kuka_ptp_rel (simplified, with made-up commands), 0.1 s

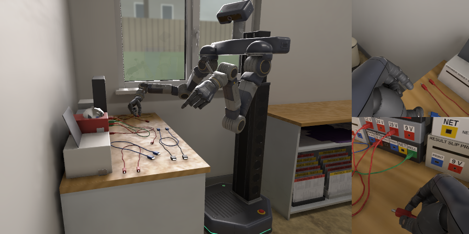R joints 75 51 -61 64 91 -75 -21, 506 -391 820, -6 60 -80, 99 10 1, 0, tips 17 36 125, 16 59 126, 7 44 64, -10 41 57, -22 41 52. L joints -3 27 21 122 3 -92 47, 526 265 997, 57 -46 -68, -64 -77 -1, 19, tips 15 -23 124, 15 -71 125, 6 -43 74, -10 -40 66, -22 -39 59. Torso joints 521. Base. Camera 1008 1091 1175, -46 -86 -23, -88 47 0

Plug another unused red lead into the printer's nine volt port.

R: PTP_REL {A1 1.64, A2 -0.98, A3 -0.63, A4 3.99, A5 -3.60, A6 3.11, A7 6.80}
R: GRIP(0.0)
L: GRIP(19.2)
